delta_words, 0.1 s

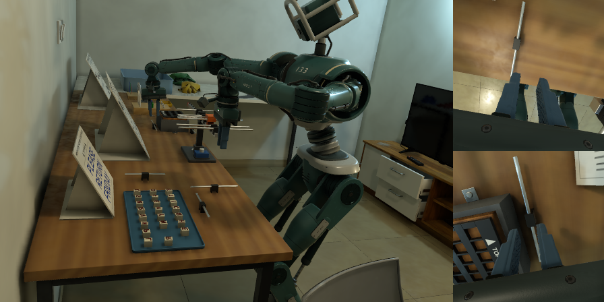R -296 432 1864, 9 100 4, -95 10 -29, 23. L 25 355 1214, -1 100 1, -28 -1 96, 23. Base. Camera 509, 3 30 95, 99 -11 0

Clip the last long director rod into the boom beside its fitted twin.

R down 5 tipaway 0 L right 0 B500500500
